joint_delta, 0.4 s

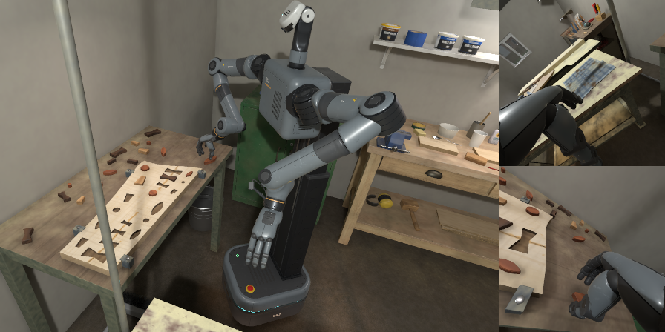R joints 47 69 -109 138 13 -96 157, 332 -236 911, 0 1 -100, 57 -82 0, 43, tips 17 17 124, 26 77 125, 6 77 124, -13 40 67. L joints 62 120 -103 134 -147 52 -67, 322 456 985, 0 0 -100, -60 -80 0, 96, tips 17 13 122, 29 -106 123, 6 -107 125, -18 -107 121. Torso joints 796. Base. Camera 645 1065 1725, -33 -77 -54, -94 33 11

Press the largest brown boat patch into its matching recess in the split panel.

R446560469493432547526501t500500500i500501500m500501500r500500500 L500497500497501500499500 B500500500
